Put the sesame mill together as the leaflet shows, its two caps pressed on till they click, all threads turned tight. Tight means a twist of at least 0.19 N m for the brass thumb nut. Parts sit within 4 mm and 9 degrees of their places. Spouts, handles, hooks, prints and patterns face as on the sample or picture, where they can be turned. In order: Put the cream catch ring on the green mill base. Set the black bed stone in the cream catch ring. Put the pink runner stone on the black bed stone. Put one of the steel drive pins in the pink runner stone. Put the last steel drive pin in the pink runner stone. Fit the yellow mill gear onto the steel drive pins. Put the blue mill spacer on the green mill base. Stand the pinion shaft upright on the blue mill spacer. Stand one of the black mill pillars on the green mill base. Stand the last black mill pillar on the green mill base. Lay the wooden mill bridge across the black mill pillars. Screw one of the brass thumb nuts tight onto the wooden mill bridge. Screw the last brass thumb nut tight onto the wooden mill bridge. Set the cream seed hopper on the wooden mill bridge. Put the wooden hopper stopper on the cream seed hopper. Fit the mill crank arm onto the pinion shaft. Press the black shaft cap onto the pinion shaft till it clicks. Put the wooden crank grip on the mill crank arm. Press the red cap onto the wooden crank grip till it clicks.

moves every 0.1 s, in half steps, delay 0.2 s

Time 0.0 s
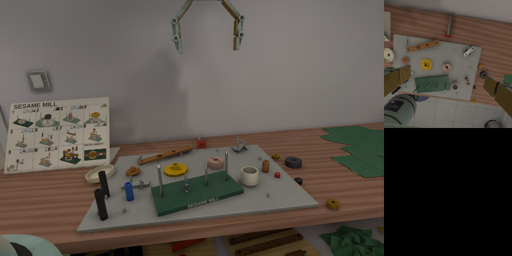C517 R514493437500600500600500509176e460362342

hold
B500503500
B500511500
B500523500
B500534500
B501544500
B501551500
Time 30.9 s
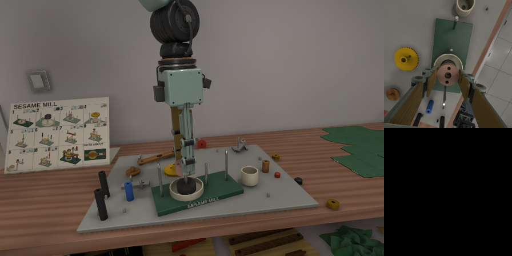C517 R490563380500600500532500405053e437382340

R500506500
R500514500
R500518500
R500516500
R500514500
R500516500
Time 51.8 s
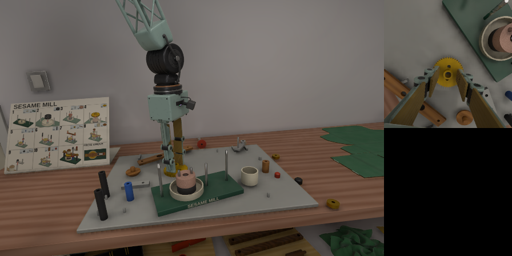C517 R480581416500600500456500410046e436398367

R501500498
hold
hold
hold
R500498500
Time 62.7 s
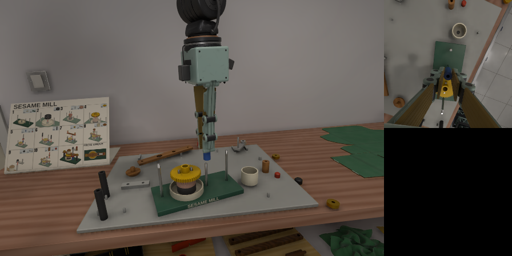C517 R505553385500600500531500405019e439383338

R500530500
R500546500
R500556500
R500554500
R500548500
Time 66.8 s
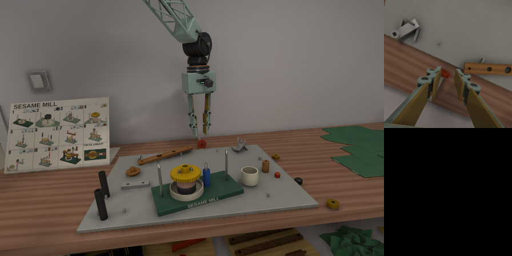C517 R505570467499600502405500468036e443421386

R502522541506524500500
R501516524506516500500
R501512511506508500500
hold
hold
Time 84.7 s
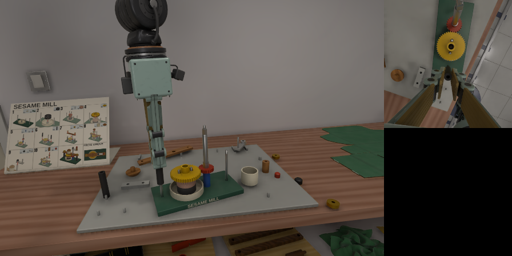C517 R473559375500600500531500405016e425374335

R502522501
R503514500
hold
hold
R502502501500500500512
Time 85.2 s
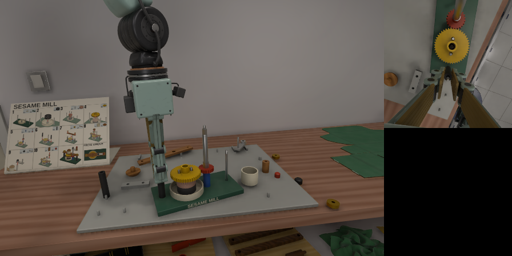C517 R473568375500600500531500405016e431379340

hold
hold
hold
hold
hold
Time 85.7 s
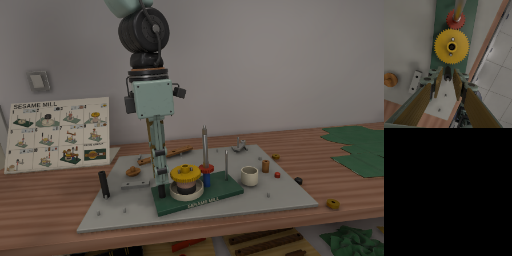C517 R474568375500600500531500405029e431379340

R498498499
R498490499
R500476500
R500456500
R500440500
R497436500
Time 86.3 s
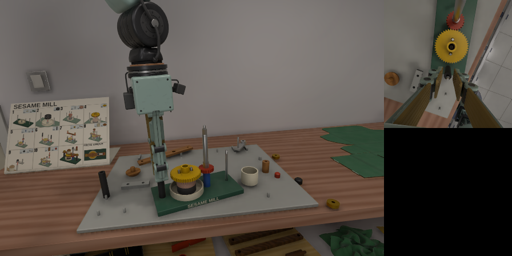C517 R474564375500600501531501405029e430377338

R490444502499500502512
R468460507
R446476511
R423496516
R408508519
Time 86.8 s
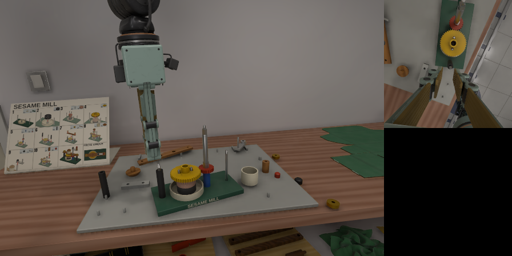C517 R469550376500600500531500405034e419369331

R402518519
R405520519
R415524517500498503500
R425524515
R440522512
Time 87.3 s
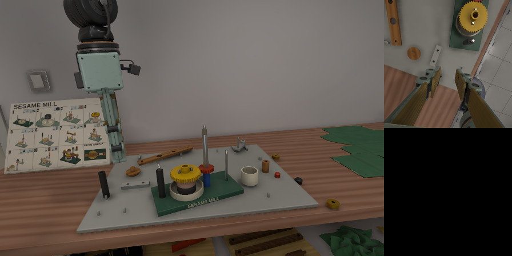C517 R444553381501600500531499405040e406366336

R455518509
R471514507
R482512503
hold
R499502502
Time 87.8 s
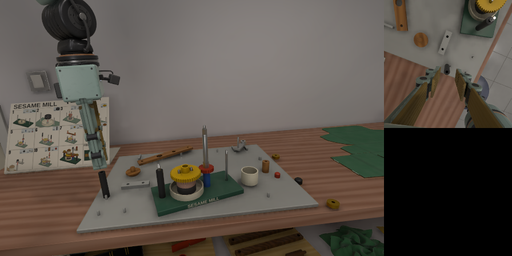C517 R431558383501600499532499405040e401367342

hold
hold
R500508500
R500518500
R500532500
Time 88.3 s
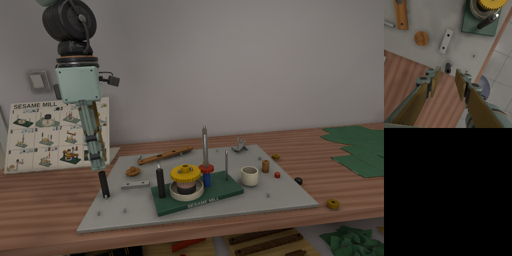C517 R431559384500600500532500405040e402368342

R500540500
R500542503
R500536500
R498524499
R500514500
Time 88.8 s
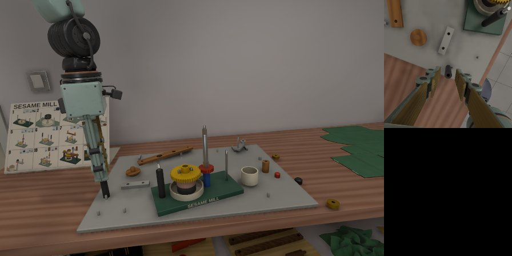C517 R431569384500600500532500405040e407373350

R500506500
hold
hold
R500500500500500500474
hold
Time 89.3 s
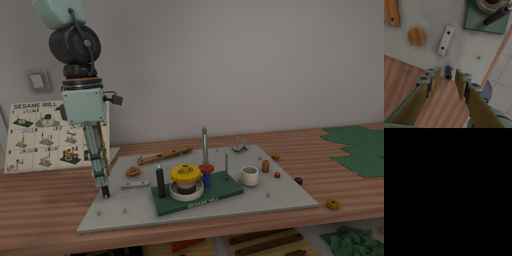C517 R431571384500600500532500405040e409375353

hold
hold
hold
hold
R500494500
R500480500500500500497
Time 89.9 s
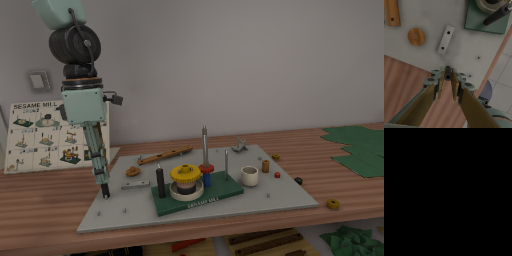C517 R431571384500600500532500405017e409375353

R503458500
R507434501
R520416501
R539408504
R559408505
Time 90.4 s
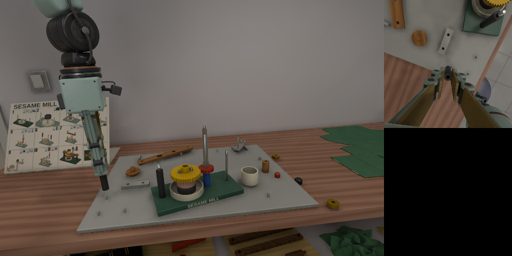C517 R432563384500600500532500405016e404370345

R570414507
R579422506
R586430507
R591436507
R596442508
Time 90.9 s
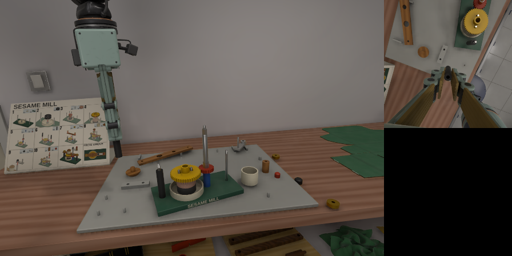C517 R447538385499600500532501405016e400362329

R600448509
R603454509
R606460509
R607466510
R610476510
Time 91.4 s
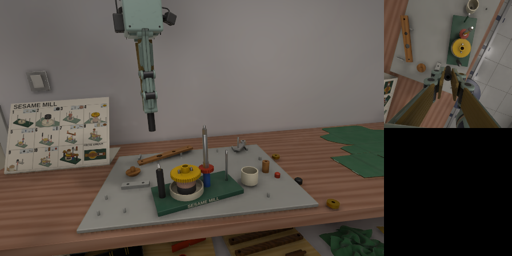C517 R472522387498600500532501405016e407363325

R613484509
R614498511
R613516509
R603538509
R589562507
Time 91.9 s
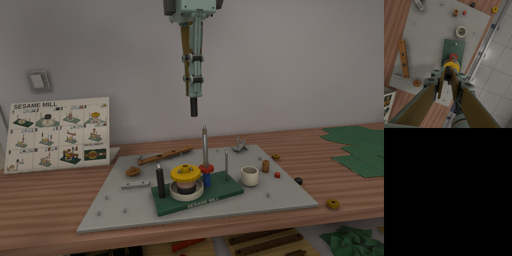C517 R502516390498600500532500405016e423370329

R566574506
R541576504
R520562501
R507544501
R501526498
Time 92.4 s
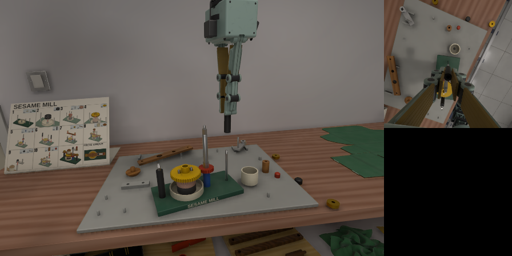C517 R522531391498600499532500405016e441383336

hold
hold
hold
hold
R491508498
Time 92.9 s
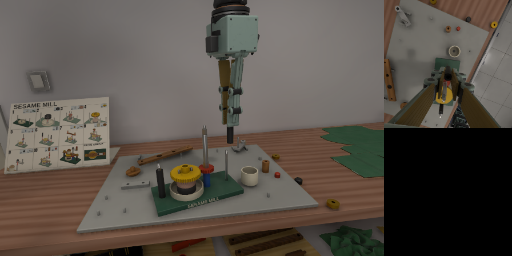C517 R523537391500600500532500405016e443385337

R484516497
R487520497
R491522498
R496522499
R500520500
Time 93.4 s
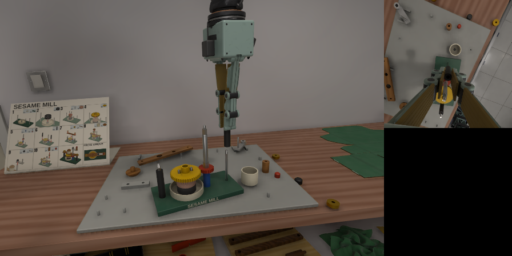C517 R521540391500600500532500405016e443385338

R501530498
R500544500
R500556500
R500560500
R500560500
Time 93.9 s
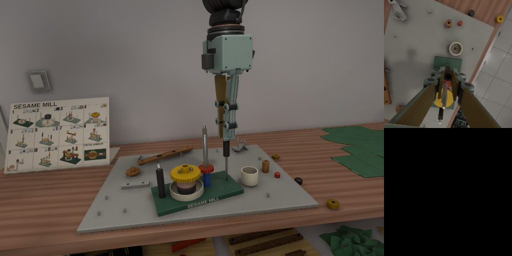C517 R520549390500600500532500405016e446388340

R500558500501500498500
R500550500
R500536500
R500522500
R500514500
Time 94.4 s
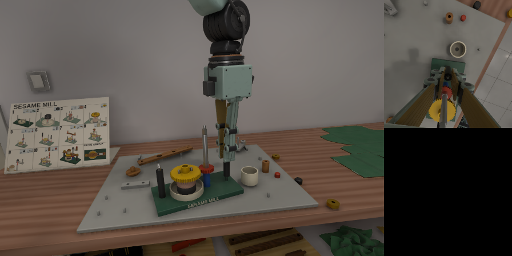C517 R520564390500600500532500405016e452395344

R500506500
hold
hold
R500502500500500500512
hold
hold
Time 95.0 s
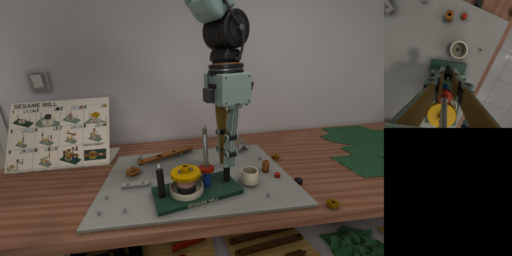C517 R520568390500600500532500405016e454397345

hold
R500492500
R500480500
R500460500
R500438500
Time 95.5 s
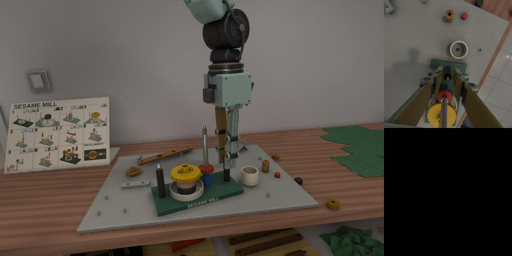C517 R520568391500600500532500405029e453397345

R497420503
R492410509
R478418523500498500529
R459436542498496499500
R442460559498496499500
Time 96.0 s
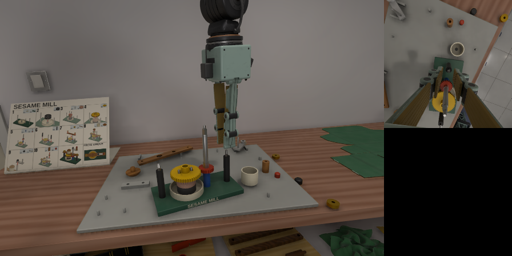C517 R520550391501600501532500405029e445388340

R431486572498496499500
R427506577500494500500
R425520578500494500500
R425530576501496498500
R426536574503496500500
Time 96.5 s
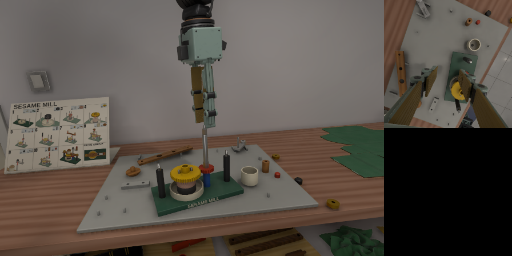C517 R504541407503600500535499407058e433383346

R431544572503496500500
R433550569503496500500
R433556569503496500500
R436558566503496500500
R440564562503494500500
